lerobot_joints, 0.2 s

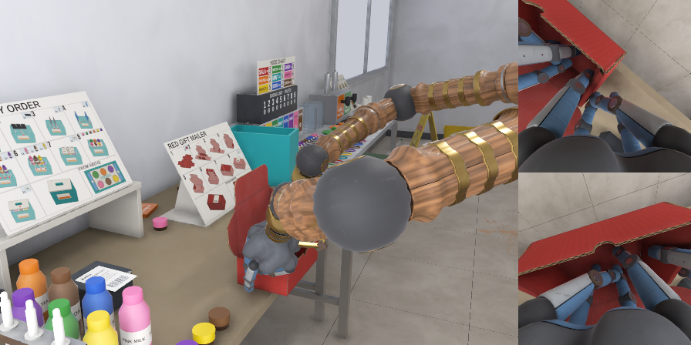R joints 27 77 -105 97 63 -66 48, 701 9 790, 23 13 -96, 84 48 26, 0, tips 0 28 159, 29 6 189, -1 36 190, -30 4 189. L joints 53 81 -114 111 57 -43 57, 697 141 807, 38 -35 -85, -87 16 -46, 0, tips 0 -24 162, 39 -2 191, -5 -29 188, -33 -3 189. Torso joints 301. Base. Camera 265 1082 1377, 40 -87 -29, -91 -42 0
{"right_j1.pos": 26.8, "right_j2.pos": 76.9, "right_j3.pos": -105.3, "right_j4.pos": 97.3, "right_j5.pos": 62.7, "right_j6.pos": -66.5, "right_j7.pos": 48.0, "right_grip.pos": 0, "right_thumb_x.pos": 0.0, "right_thumb_y.pos": 27.6, "right_thumb_z.pos": 159.4, "right_index_x.pos": 29.5, "right_index_y.pos": 5.9, "right_index_z.pos": 189.1, "right_middle_x.pos": -0.9, "right_middle_y.pos": 35.9, "right_middle_z.pos": 190.1, "right_ring_x.pos": -29.8, "right_ring_y.pos": 4.1, "right_ring_z.pos": 189.2, "left_j1.pos": 52.8, "left_j2.pos": 80.6, "left_j3.pos": -113.6, "left_j4.pos": 110.8, "left_j5.pos": 56.5, "left_j6.pos": -43.1, "left_j7.pos": 57.1, "left_grip.pos": 0, "left_thumb_x.pos": 0.0, "left_thumb_y.pos": -24.3, "left_thumb_z.pos": 162.1, "left_index_x.pos": 38.7, "left_index_y.pos": -2.2, "left_index_z.pos": 191.0, "left_middle_x.pos": -4.6, "left_middle_y.pos": -29.4, "left_middle_z.pos": 188.3, "left_ring_x.pos": -32.6, "left_ring_y.pos": -3.3, "left_ring_z.pos": 189.5, "t1.pos": 301.1, "forward.pos": 0.0, "left.pos": 0.0, "turn_left.pos": 0.0}

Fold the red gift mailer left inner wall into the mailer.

{"right_j1.pos": 26.7, "right_j2.pos": 76.3, "right_j3.pos": -105.7, "right_j4.pos": 96.1, "right_j5.pos": 63.2, "right_j6.pos": -65.9, "right_j7.pos": 47.0, "right_grip.pos": 0, "right_thumb_x.pos": 0.0, "right_thumb_y.pos": 27.6, "right_thumb_z.pos": 159.1, "right_index_x.pos": 35.1, "right_index_y.pos": -1.1, "right_index_z.pos": 190.2, "right_middle_x.pos": -0.9, "right_middle_y.pos": 33.2, "right_middle_z.pos": 189.3, "right_ring_x.pos": -48.4, "right_ring_y.pos": 2.3, "right_ring_z.pos": 192.1, "left_j1.pos": 51.4, "left_j2.pos": 82.0, "left_j3.pos": -114.8, "left_j4.pos": 109.2, "left_j5.pos": 57.5, "left_j6.pos": -42.0, "left_j7.pos": 52.3, "left_grip.pos": 0, "left_thumb_x.pos": 0.0, "left_thumb_y.pos": -25.5, "left_thumb_z.pos": 160.9, "left_index_x.pos": 20.6, "left_index_y.pos": -9.7, "left_index_z.pos": 186.0, "left_middle_x.pos": 2.9, "left_middle_y.pos": -26.5, "left_middle_z.pos": 187.3, "left_ring_x.pos": -32.3, "left_ring_y.pos": -3.4, "left_ring_z.pos": 189.4, "t1.pos": 300.2, "forward.pos": 0.2, "left.pos": -0.1, "turn_left.pos": 0.0}
